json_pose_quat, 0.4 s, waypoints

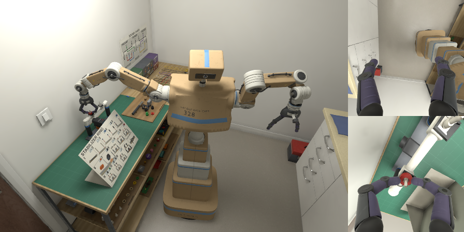R 35 -782 202, 0 0 -100, -29 96 0, 21, tips 0 -19 129, 0 18 130. L 223 454 384, 0 0 -100, 0 -100 0, 126, tips 0 75 146, 0 -74 147. Base. Camera 1108 -44 1164, -76 -9 -65, -12 99 1
{"right": {"position": [0.035, -0.782, 0.202], "rotation": [0.000, -0.147, 0.989, 0.001], "gripper": 0.021, "thumb": [0.000, -0.019, 0.129], "index": [0.000, 0.018, 0.130]}, "left": {"position": [0.223, 0.454, 0.384], "rotation": [0.000, -1.000, 0.000, 0.001], "gripper": 0.126, "thumb": [0.000, 0.075, 0.146], "index": [0.000, -0.074, 0.147]}, "base": [0.000, 0.000, 0.000]}

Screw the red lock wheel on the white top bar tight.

{"right": {"position": [0.035, -0.783, 0.201], "rotation": [0.002, 0.079, 0.997, 0.001], "gripper": 0.007, "thumb": [0.000, -0.013, 0.126], "index": [0.000, 0.006, 0.124]}}
